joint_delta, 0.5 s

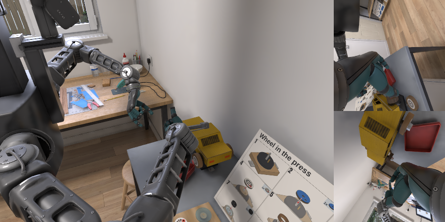R joints 90 64 -94 118 -39 31 -61, 492 -53 248, 15 95 27, 7 26 -96, 17, tips 17 25 106, 17 69 108, 6 44 74, -10 40 66. L joints 119 65 -125 124 -47 46 52, 429 133 134, 53 -45 -72, 79 57 23, 49, tips 15 -3 125, 15 -90 126, 6 -44 74, -10 -40 66. Torso joints 372. Camera 247 -713 692, 28 81 -52, 93 -35 -5

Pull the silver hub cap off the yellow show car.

R377505532573593305509499t500500500i500500499m500500499r501500500 L449577513533465354612499t500500500i500500500m500500500r500500500 T502
